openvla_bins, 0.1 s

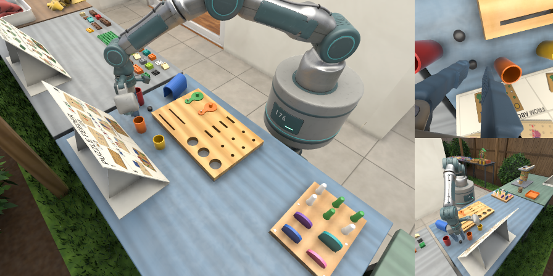R -292 -102 947, 1 73 69, 18 68 -72, 31. Base. Camera 729, 1 -63 -78

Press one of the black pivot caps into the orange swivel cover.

128 129 130 128 128 128 87 128 128 128
